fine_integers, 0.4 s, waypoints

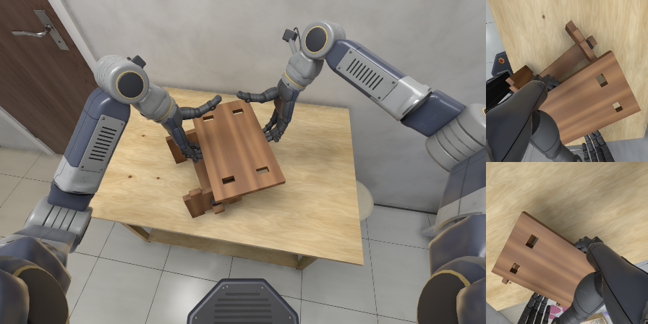R 526 -18 243, -23 88 -42, 10 -41 -91, 96, tips 15 -36 107, 21 130 107, 4 132 107, -13 130 105, -30 124 85. L 497 76 244, 34 -84 -43, 16 -39 90, 96, tips 15 36 106, 21 -129 107, 4 -132 107, -12 -130 105, -30 -124 85. Base. Head 0 57. Camera 105 0 689, 54 0 -84, 0 -100 0
52573,-1774,24308,-19972,-2535,1662,9600,1546,-3639,10662,2072,12973,10699,376,13158,10722,-1259,13014,10468,-3047,12379,8498,49669,7633,24436,19810,3879,2418,9600,1508,3586,10650,2099,-12946,10711,402,-13165,10720,-1229,-13016,10454,-3019,-12362,8513,0,0,0,-13,9947

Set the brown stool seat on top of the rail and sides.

51268,6110,24253,-19582,-2978,2015,9600,1511,-3574,10598,2016,12558,10992,368,11755,11423,-1249,12915,10569,-3071,12519,8403,48384,13954,24345,19434,4297,2779,9600,1504,3592,10688,2088,-12625,10915,300,-11765,11320,-1169,-12833,10574,-3069,-12508,8354,0,3,0,-8,9945
